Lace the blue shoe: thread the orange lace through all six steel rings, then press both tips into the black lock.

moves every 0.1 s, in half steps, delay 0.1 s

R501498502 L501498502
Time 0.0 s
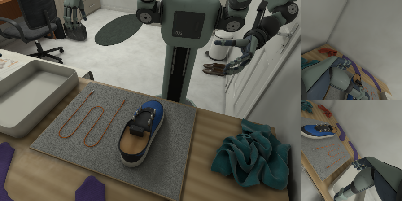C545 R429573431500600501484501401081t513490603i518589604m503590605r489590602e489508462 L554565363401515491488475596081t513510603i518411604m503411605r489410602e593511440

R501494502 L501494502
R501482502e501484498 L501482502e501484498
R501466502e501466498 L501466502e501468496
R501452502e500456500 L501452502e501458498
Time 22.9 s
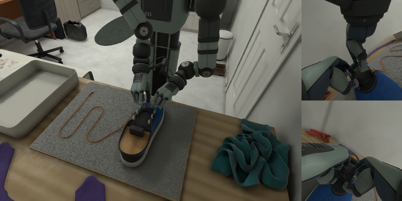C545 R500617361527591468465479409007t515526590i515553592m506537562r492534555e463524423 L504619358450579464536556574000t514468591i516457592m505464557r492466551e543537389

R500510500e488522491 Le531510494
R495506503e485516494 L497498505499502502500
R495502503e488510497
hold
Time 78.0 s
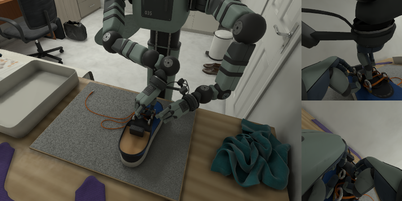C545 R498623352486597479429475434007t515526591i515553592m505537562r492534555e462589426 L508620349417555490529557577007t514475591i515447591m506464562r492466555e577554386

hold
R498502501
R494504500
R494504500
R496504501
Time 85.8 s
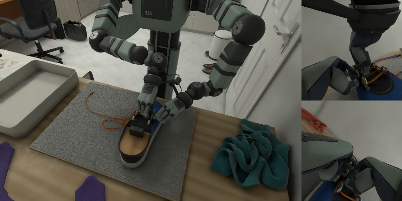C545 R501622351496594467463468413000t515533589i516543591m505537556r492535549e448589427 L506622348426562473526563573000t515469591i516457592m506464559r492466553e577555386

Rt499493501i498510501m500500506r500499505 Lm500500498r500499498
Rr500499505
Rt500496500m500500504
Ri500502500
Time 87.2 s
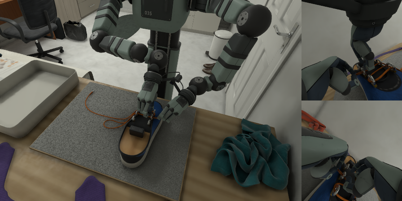C545 R502618351497595468462469413006t515526590i515553592m506537562r492534555e448589427 L511621347436570469528559575000t515469591i516457592m506464557r492465551e578548386

R533470494498488475500 L522484495497498489500
R539480492497486470500 L520480495496500491500
R536492491497488472500 L515476498498500493500
R529504493497490479500e505510505 L510474501499500496500
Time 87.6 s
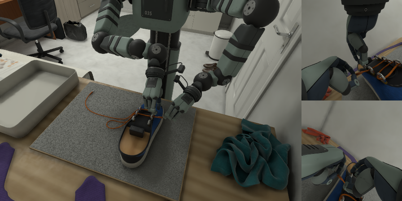C545 R510612349518593467465475410006t515526590i515553592m506537562r492534555e450591428 L516617345442574467532558575000t515469591i516457592m506464557r492465551e580541388

R516510494499494487500 L504480501
R505514497 L500488500
R500510500 L499496502
R498504501
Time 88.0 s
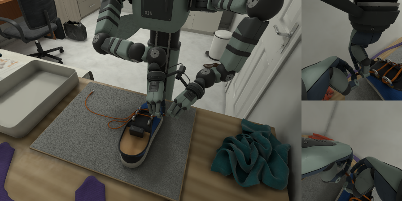C545 R513615347526591468466477409006t515526590i515553592m506537562r492534555e450592429 L517614345443575467533558575000t515469591i516457592m506464557r492465551e582537389

R499500502
hold
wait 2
R498502501t500504501i500496500
R498504501t500505501i501495500
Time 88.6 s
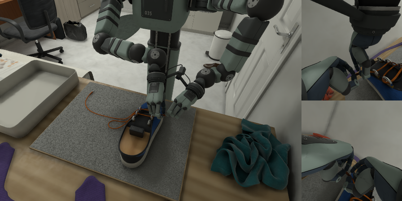C545 R514616347526591468466477409006t515526590i515553592m506537562r492534555e450592429 L517614345443575467533558575000t515469591i516457592m506464557r492465551e582537389

Rt500505500i501495500
Rt500504500i501495500
Ri500495500
Rt500502500i500495500
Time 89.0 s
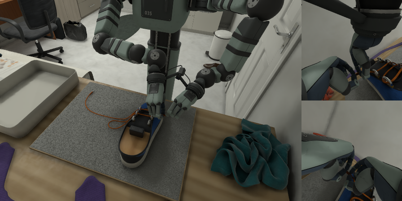C545 R513616347526591468466477409000t515531591i516548592m506537562r492534555e450592429 L517614345443575467533558575000t515469591i516457592m506464557r492465551e582537389

Rt500499499i500499499
Rt500501498i500498498m500500498r500500498
Rt501503498i501497498m500500497
Rr500500497
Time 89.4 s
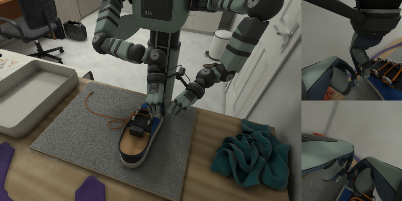C545 R513616347526591468466477409000t515531591i516546592m506537562r492534555e450592429 L517614345443575467533558575000t514469591i516457592m506464557r492465551e582537389

Rt500503499m500500497
Rt500503499r500500498
Rr500501498 Lt501497499i501503499
Lt500499500i500501500
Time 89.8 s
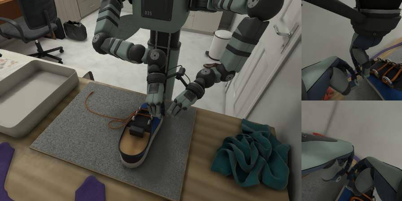C545 R513616347526591468466477409000t515531590i516545592m506537558r492534552e450592429 L517614345443575467533558575000t514469591i516457592m506464557r492465551e582537389

Lt500501500i500499500
hold
Lt500502500i500498500
hold
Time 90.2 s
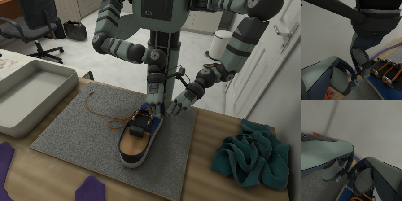C545 R513616347526591468466477409000t515532590i516545592m506537558r492535551e450592429 L517614345443575467533558575000t515469591i516457592m506464557r492465551e582537389

Lt500504500i499497500
Lt500506500i499492500m500500502r500500501
Li499492500m500500503r500501503
Lt500502500m500500504r500501504
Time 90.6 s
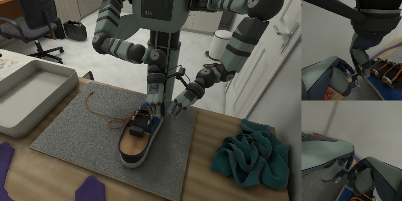C545 R513616347526591468466477409000t515532590i516545592m506537558r492535551e450592429 L517614345443575467533558575002t514473591i516453592m506464557r492465551e582537389

Lm499500503
Lt500499500m499500503r500500502
hold
Lm500500501
L501498502
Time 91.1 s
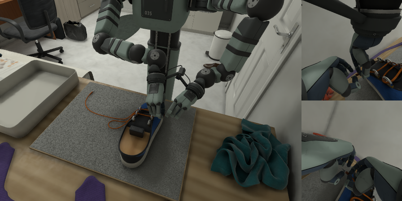C545 R513616347526591468466477409000t515532590i516545592m506537558r492535551e450592429 L517614345443575467533558575007t514475591i515447592m505464562r492466555e582537389

L510496501
R497494503 L519494497
R493472504 L531492494
R486448507498500499500 L536492491
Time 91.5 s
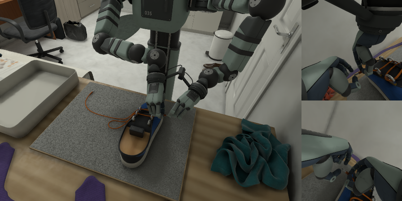C545 R513615347526591468466477409000t515532590i516545592m506537558r492535551e450592429 L520614344443575467533558575007t514475591i515447592m505464562r492466555e583536389

R468428510494500498500 L522494493
R449418512490504497500 L506496500
R429424510485506494500
R419432510479508493500
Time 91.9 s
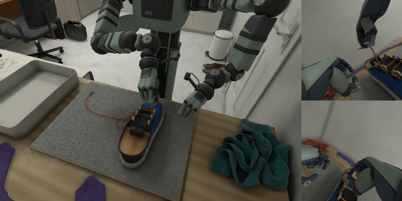C545 R507602348526589464465474410000t515532590i516545592m506537558r492535551e447593430 L524613343443575467533558575007t514475591i515447592m505464562r492466555e586535391

R415436509477510494500
R415436509477510494500e434492524
R415436509477508492500
R415438509477508492500
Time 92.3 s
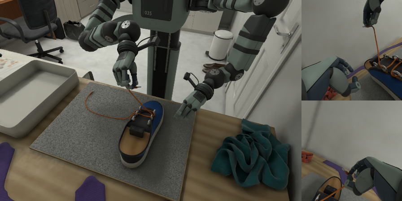C545 R487586349528580446457460419000t515532590i516545592m506537558r492535551e434593434 L524613343443575467533558575007t514475591i515447592m505464562r492466555e586535391

R415438509477508492500
R415436509475510493500
R415436509477510494500
R417440509477508492500e437462535
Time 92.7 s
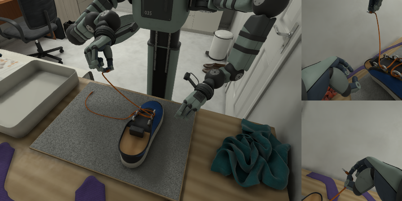C545 R468572349528567431449450430000t515532590i516545592m506537558r492535551e419589441 L524613343443575467533558575007t514475591i515447592m505464562r492466555e586535391

R436452508483506494500e445458529
R457470505488504497500e460462520
R481504501501500498500e477476510
R496536499511496499500e491486504 L498498501
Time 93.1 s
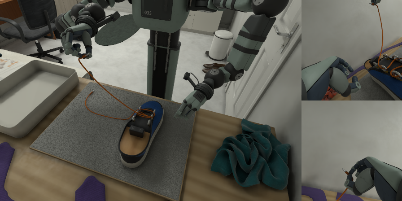C545 R456564350527558424445445438000t515532590i516545592m506537558r492535551e408581447 L524613343443575467533558575007t514475591i515447592m505464562r492466555e586535391

R502566499520492501500e491484502 L485496502501500498500
R502586499526488503500e489478501 L468492504503500495500
R502596499531486502500 L451488506506500493500
R503594497531486500500 L438484507506500493500
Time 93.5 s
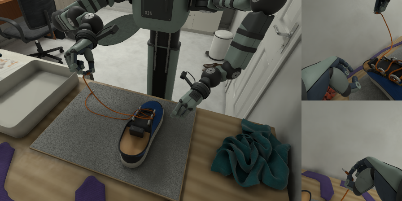C545 R457580349532570436450455426000t515532590i516545592m506537558r492535551e405577448 L519612343445577469534556576007t514475591i515447592m505464562r492466555e584533390

R505596497531486500500 L436486508508498494500
R507594498529488501500e518516488 L436486508508498494500
R517592496528488503500e526518480 L436486506508500494500
R534586496528488505500e535516470 L438486507508500494500
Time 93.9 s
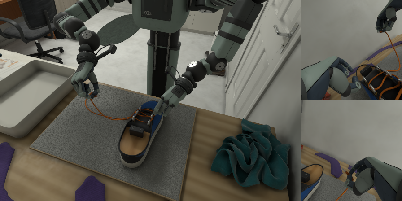C545 R458599349536581454457471415000t515532590i516545592m506537558r492535551e407579447 L507610344448581472536550579007t514475591i515447592m505464562r492466555e573526390

R554576498523492506500e545516462 L440496507506498493500
R568564499517496506500e552516460 L447510507506498493500
R570548500513496507500e554512460 L463526507
R565534498511498507500e551508464 L482536506
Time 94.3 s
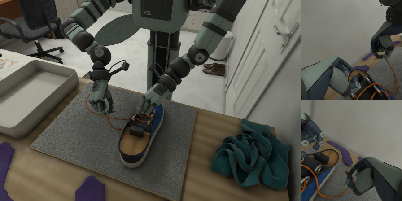C545 R470617349535590472464485408000t515532590i516545592m506537558r492535551e416582440 L493610345453585476537544582007t514475591i515447592m505464562r492466555e562522391

R551524501507498506500 L495532505
R535516501503498503500 L497522503
R518508503501500502500 L499512504
R508500502502500501500
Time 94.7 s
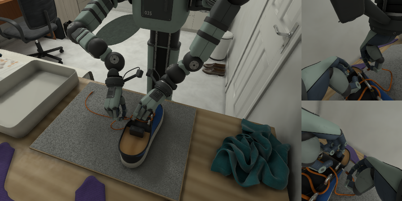C545 R480623348532592477466489407000t515532590i516545592m506537558r492535551e424584434 L491617345453585476537544582007t514475591i515447592m505464562r492466555e559528389

R501498502 L499500502
hold
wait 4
L502498501
hold
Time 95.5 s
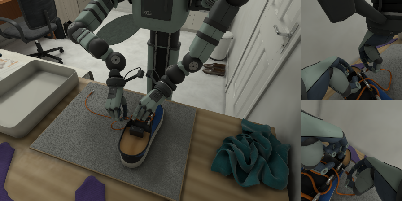C545 R480623348532592478466489407000t515532590i516545592m506537558r492535551e425584434 L491617345453585476537544582007t514475591i515447592m505464562r492466555e558528389

hold
hold
R511498499 L498502501500498500500
R519496497 L496506499501496498500
R522494495 L496508499501494498500
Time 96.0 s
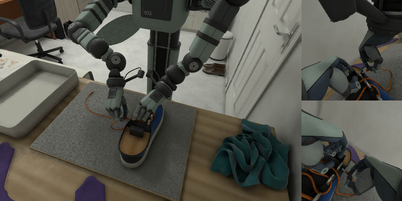C545 R481623348532592478466489407000t515532590i516545592m506537558r492535551e425584433 L491617345453585476537544582007t514475591i515447592m505464562r492466555e558529389

R517494496 L496506501
R515494498 L498504501500498500500
R513494499 L499504502500498500500
R508496500
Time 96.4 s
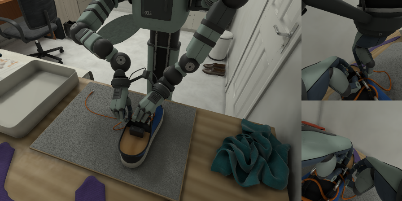C545 R485622347532592478466489407000t515532590i516545592m506537558r492535551e429583431 L491619344454585475535543583007t514475591i515447592m505464562r492466555e557530388

hold
L499498502
hold
hold
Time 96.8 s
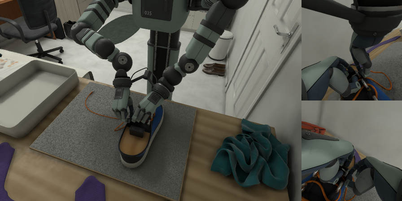C545 R486622347532592478466489407000t515532590i516545592m506537558r492535551e429583431 L491619344454585475534543583007t514475591i515447592m505464562r492466555e557530388

hold
Lt500497500i500504500
L499500504t500495500i500505500
Lt500496500i500505500
Lt500497500i500506500
Lt500498500i501506500
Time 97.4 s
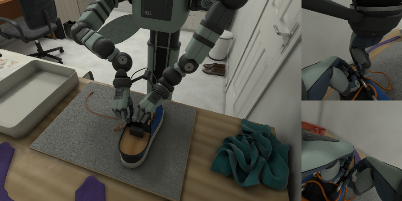C545 R486622347532592478466489407000t515532590i516545592m506537558r492535551e429583431 L490620345454585475534543583001t514471591i515451592m505464562r492466555e557530388

Lt500497500i501506499
Lt500497500
Lt500496500
Lt500500499
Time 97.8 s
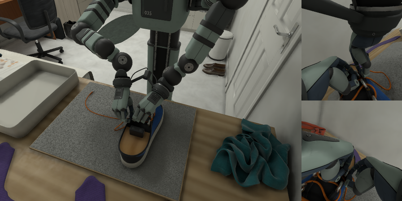C545 R486622347532592478466489407000t515532590i516545592m506537558r492535551e429583431 L490620345454585475534543583000t514469591i516457592m505464562r492466555e557530388

Lt500499498i500503498m500500499r500500499
Lm500500498r500500498
Lt501497499i501504498m500500497
Rt500502500 Lr500500498
